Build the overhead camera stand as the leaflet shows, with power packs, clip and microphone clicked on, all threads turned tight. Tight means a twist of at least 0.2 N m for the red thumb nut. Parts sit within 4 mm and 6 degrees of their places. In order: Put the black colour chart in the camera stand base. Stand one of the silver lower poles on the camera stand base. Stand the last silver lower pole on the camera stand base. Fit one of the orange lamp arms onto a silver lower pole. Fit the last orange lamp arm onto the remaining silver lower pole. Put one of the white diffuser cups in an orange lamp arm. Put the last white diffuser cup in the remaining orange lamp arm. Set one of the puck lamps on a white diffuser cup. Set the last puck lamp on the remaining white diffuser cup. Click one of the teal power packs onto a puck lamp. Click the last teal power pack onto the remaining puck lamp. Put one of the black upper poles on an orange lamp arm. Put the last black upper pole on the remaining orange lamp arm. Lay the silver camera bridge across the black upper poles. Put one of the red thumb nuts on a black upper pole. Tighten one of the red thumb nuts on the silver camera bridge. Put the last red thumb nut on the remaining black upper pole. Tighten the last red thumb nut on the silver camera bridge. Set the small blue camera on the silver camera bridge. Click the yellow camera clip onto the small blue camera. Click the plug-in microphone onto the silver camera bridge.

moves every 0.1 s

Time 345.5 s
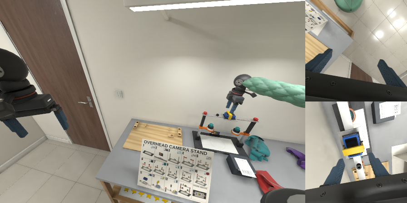C530 R639607401500600500477500403048e687552283 L407568313500600500404500471110e309539237

R462494493500507500500
R453501493500511500500
R447506491500515500500
R445510491500517500500
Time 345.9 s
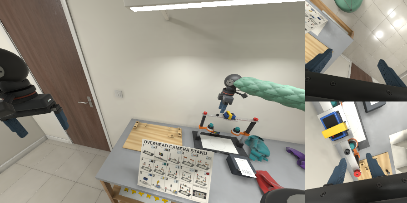C530 R620607399500600501462501407048e685556289 L407568313500600500404500471110e309539237

R446511490500517500500
R446513490500517501500
R447514490500518501500
R446515491500518500500
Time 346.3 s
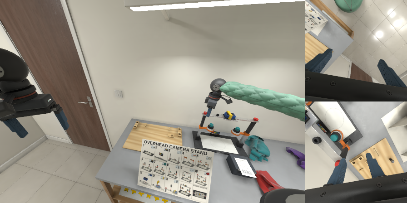C530 R598613395500600500439500420048e681563300 L408568313500600500404500471110e310539237

R447514491500518500500e482522536
R446515491500518500500
R447514491500517500500
R445516490500518501500
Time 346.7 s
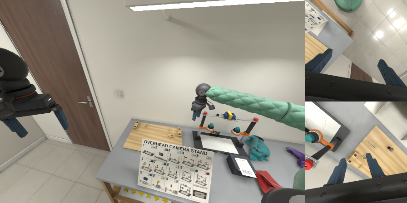C530 R575620392501600500421501439048e674571313 L408568313500600500404500471110e310538237

R446515490500518501500
R447515490500518500500
R449515491500517500500
R453516492500516500500
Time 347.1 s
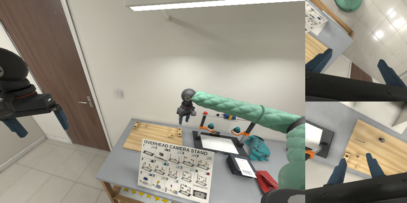C530 R554627388500600500408500461048e664582327 L408568313500600500404500471110e310538237

R456518492500515500500
R458522492500515500500e470524527
R462524493501515501500
R466527494501515501500
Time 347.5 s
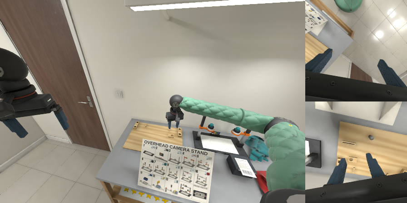C530 R536637386500600500402500483048e652592337 L408568312500600500404500471110e310538237

R469531494500514500500
R473534494500514500500
R477536495500514500500
R481541496500514501500
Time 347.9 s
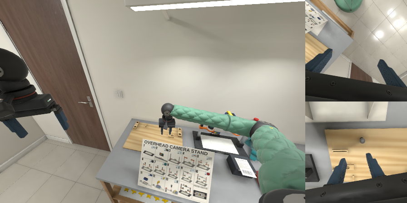C530 R524651384501600500400501504048e643602342 L408568312500600500404500471110e311538237

R484544497501513501500
R488545497501511500500e485523502
R492541497500508500500e487519501
R496532499500504500500
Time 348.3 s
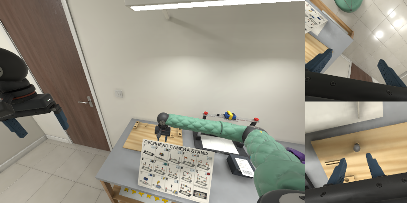C530 R519670383500600500402500520048e638611342 L408568312500600500404500471110e311538237

R499527498500502500500
R500517499
R500511499
R500504499
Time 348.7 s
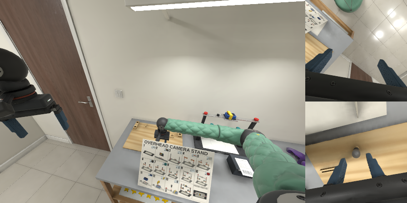C530 R518678383501600500402501521048e637615340 L408568312500600500404500471110e311538237

hold
hold
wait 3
R502499500
hold
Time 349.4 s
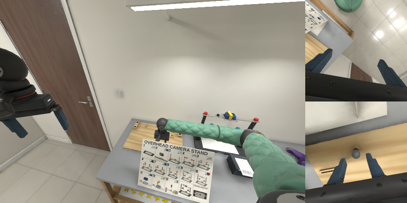C530 R518679383500600500402500521048e637615340 L408568312500600500404500471110e311538237

hold
hold
R500505499
R500513499
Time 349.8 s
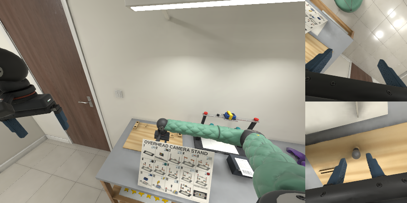C530 R518681383500600500402500521048e637615340 L408568312500600500404500471110e311538237

R500520499
R501522499501501500500
R501519498
R500511499
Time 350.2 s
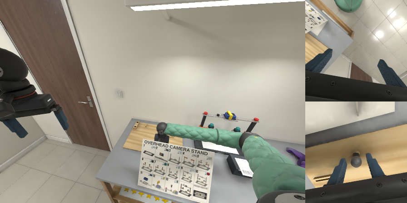C530 R518690383500600500403500522048e636619339 L408568312500600500404500471110e311538237

R500505499
R500502499
hold
R501499499
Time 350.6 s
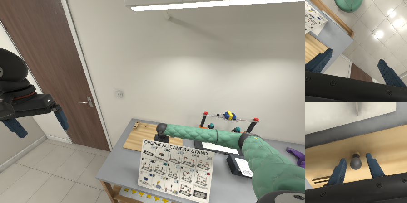C530 R518691383500600501402500522048e636620339 L408568312500600500404500471110e311538237

R501499499500500501460
R501499499500500501460
R501499499500500500460
R500499499500500500474
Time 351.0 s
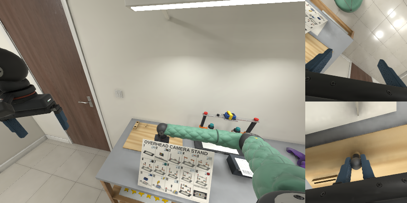C530 R518691383500600500402500522023e636620338 L408568312500600500404500471110e311538237

hold
hold
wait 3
R501492499
R501483499e498493506
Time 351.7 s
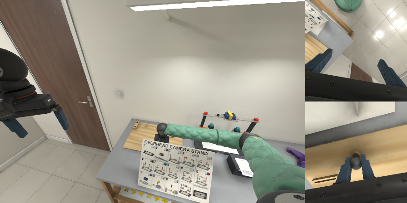C530 R518690383500600500402500522023e636620338 L408568312500600500404500471110e311538237

R503471499
R505461499
R509456499
R512456498
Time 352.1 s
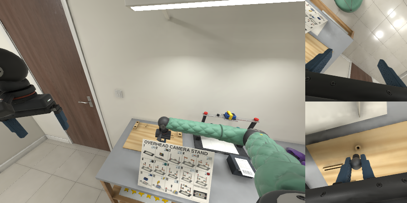C530 R521673383500600501402499522023e639613339 L408568312500600500404500471110e311538237

R517459497
R521463497
R525464497e517478495
R529465496e520476492
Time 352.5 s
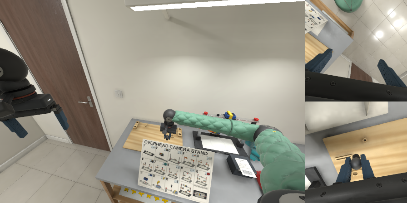C530 R530658382500600501402499522023e647604337 L408568312500600500404500471110e310538237

R535467495e524474487
R541466495
R546468495
R548472494
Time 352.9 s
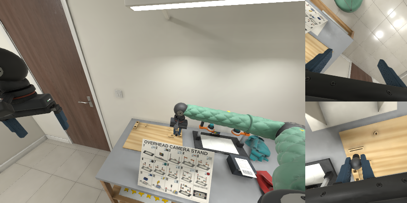C530 R547645380499600501402499522023e660591328 L408568312500600500404500471110e310538237

R552473494
R551475494
R551476496
R551477500
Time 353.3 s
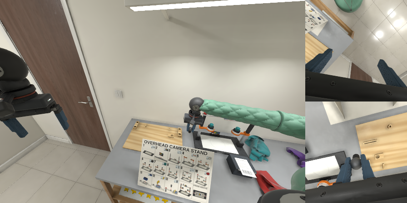C530 R569635379499600501402499522023e674576312 L408568313500600500404500471110e310538237

R550476507
R549476512
R546476517
R545476522
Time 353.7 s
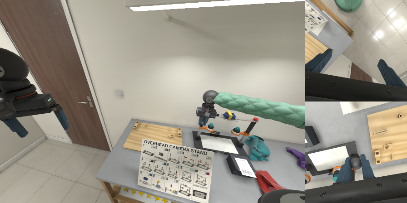C530 R589625385499600500402499522023e682564299 L408568313500600500404500471110e310538238

R546476524
R545476524
R545477523
R545478524
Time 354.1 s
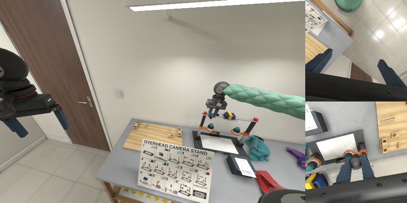C530 R609616396499600500402499522023e684559293 L408568313500600500404500471110e310538237

R541480522
R538483519
R531488515
R523493512501500499500
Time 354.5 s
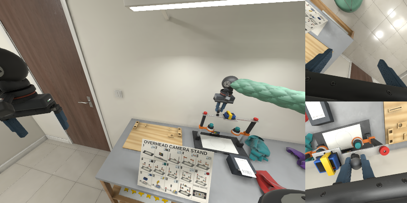C530 R624611404499600500402499522023e684557292 L407568313500600500404500471110e309539237

R513499507
R505503502
R501502499
hold
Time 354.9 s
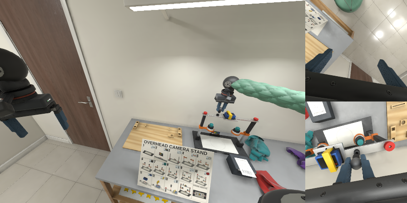C530 R626612405500600501402500522023e684557292 L407568313500600500404500471110e309539237

hold
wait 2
R499499499
R498498498
R498498498
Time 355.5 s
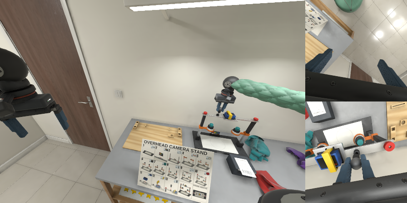C530 R626612405500600501402500522023e684557292 L407568313500600500404500471110e309539237

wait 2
R499499498
R498500498
R498500498
R498501498
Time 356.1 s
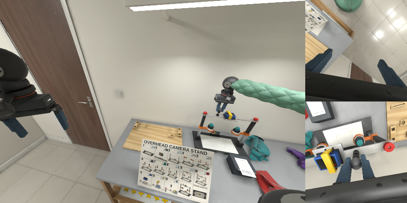C530 R626612405500600501402500522023e684557292 L407568313500600500404500471110e310539237

R499501498500500499500
R499500498
R499500499
R499500499
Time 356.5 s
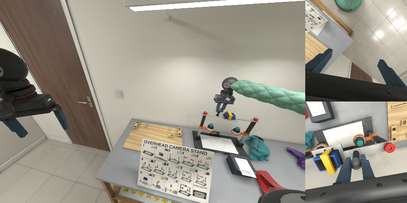C530 R626614405501600501402501522023e684558292 L407568313500600500404500471110e310539237

R499501498
R500501498
R500502498
R499503498
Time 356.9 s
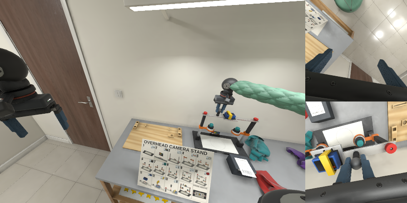C530 R626615405501600501402501522023e684558292 L407568313500600500404500471110e310539237

R499503498
R499502499
hold
hold
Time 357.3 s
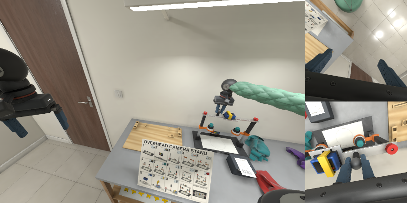C530 R626616406501600501402501522023e684558293 L407568313500600500404500471110e310539237

R499498498
hold
hold
hold
hold
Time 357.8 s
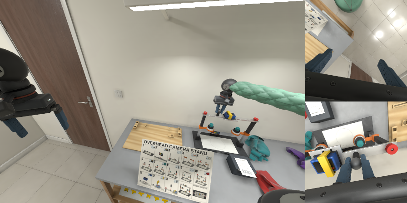C530 R625616405501600501402501522023e684558292 L407568313500600500404500471110e309539237

hold
R500499499
R500501499
R499502498
R499504498
R500506499
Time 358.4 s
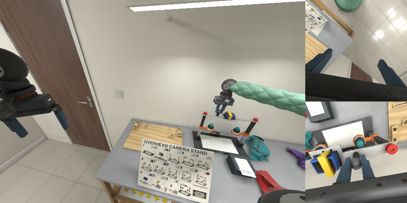C530 R626616405501600501403501522023e684558293 L407568313500600500404500471110e310539237

R500507499
R499509499
R499510499
R500511499
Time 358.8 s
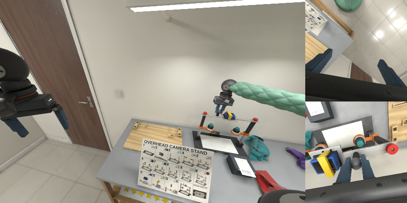C530 R626617406501600501403501522023e685558293 L408568313500600500404500471110e310539238

hold
hold
R499507498
R499504498
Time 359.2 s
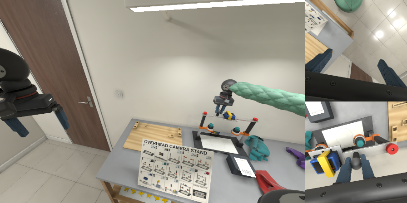C530 R626616406501600501403501522023e685558294 L408568313500600500404500471110e310539238

R500501498
R499499498500500500516
R499499498
hold
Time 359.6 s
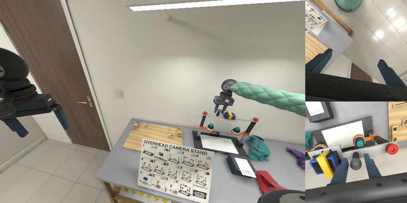C530 R626617405501600501403500522039e684558292 L407568313500600500404500471110e310538237

hold
R499496497
R499491498
R499485499
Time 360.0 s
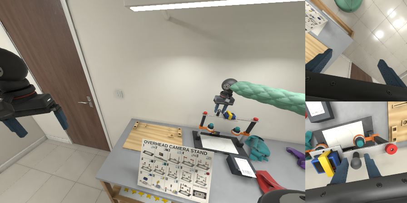C530 R626615405501600501403501522039e684558292 L407568313500600500404500471110e310539237

R499474499
R500464498500500500540
R499461496500500500540
R498462492500500500540
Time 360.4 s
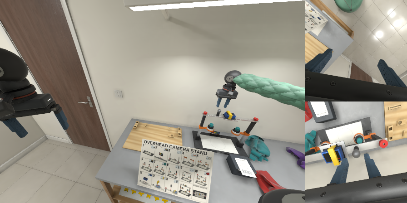C530 R625601405501600501402500522049e684557292 L407568313500600500404500471110e309539237

R496467484500500500540
R494471475500500500540
R492477467500500500531
R491481461
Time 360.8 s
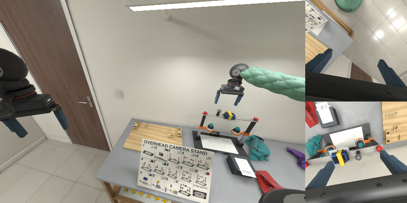C530 R623590394501600501402500522110e686552286 L407568313500600500404500471110e309539237

R491486459
R491490462
R492493469
R494495475e502497489
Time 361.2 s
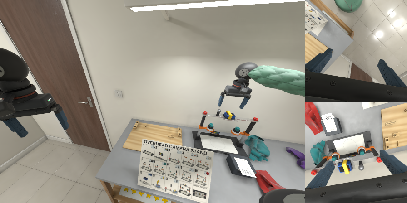C530 R620587380501600502403501522110e689544275 L407568313500600500404500471110e310539238

R496497484e501502496
R497498489e500501500
Re499499503
hold
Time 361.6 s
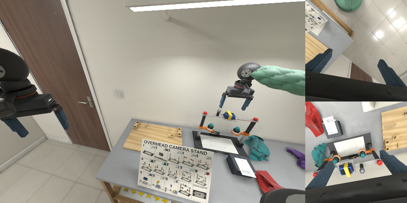C530 R619587376501600501402500522110e689542271 L407568313500600500404500471110e310538238

hold
hold
hold
R499498498
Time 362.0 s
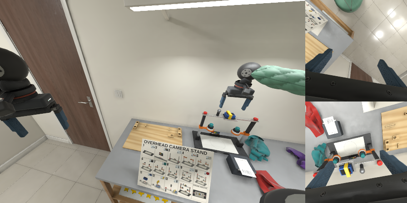C530 R619586376501600501402500522110e689542271 L407568313500600500404500471110e310539238

hold
hold
hold
hold
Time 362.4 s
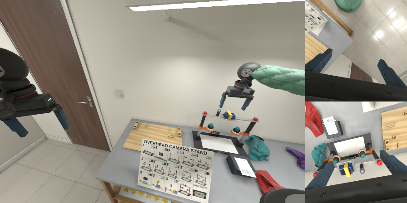C530 R619586376500600501402500522110e689542271 L407568313500600500404500471110e310539238

done
